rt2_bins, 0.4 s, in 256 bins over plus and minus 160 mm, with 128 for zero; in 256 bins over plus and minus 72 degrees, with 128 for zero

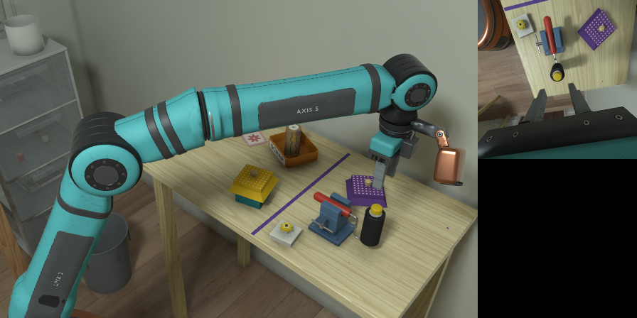R 804 -312 228, 0 0 -100, 96 27 0, 43. Camera 120 -799 902, 43 65 -62, 83 -56 -1

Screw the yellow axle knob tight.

1 128 128 128 128 128 128 156
